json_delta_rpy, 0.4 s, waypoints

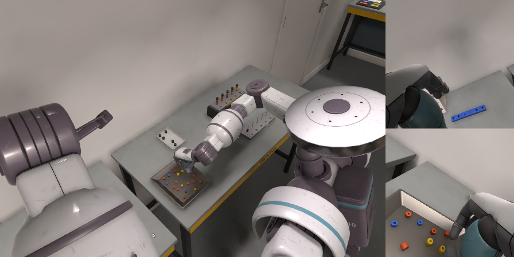R 629 -48 34, 9 -3 -100, 97 -23 9, 3, tips 24 41 134, 26 76 135, 9 54 93. L 502 515 675, 0 0 -100, -100 0 0, 119, tips 21 14 152, 30 -130 154, 6 -130 154. Base. Camera 99 610 1130, 41 -59 -70, -83 -56 -2

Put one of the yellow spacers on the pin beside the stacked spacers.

{"right": {"position": {"x": 0.9, "y": 4.4, "z": -21.5}, "rotation": {"roll": 0.1, "pitch": -0.1, "yaw": 0.0}, "grip": 0.03, "thumb": {"thumb_x": 0.1, "thumb_y": -0.3, "thumb_z": 0.0}, "index": {"index_x": -0.4, "index_y": 0.0, "index_z": -0.2}, "middle": {"middle_x": 0.0, "middle_y": 0.1, "middle_z": -0.5}}, "left": {"position": {"x": 0.0, "y": -0.1, "z": -0.2}}, "base": {"forward": -0.1, "left": -0.1, "turn_left": 0.0}}
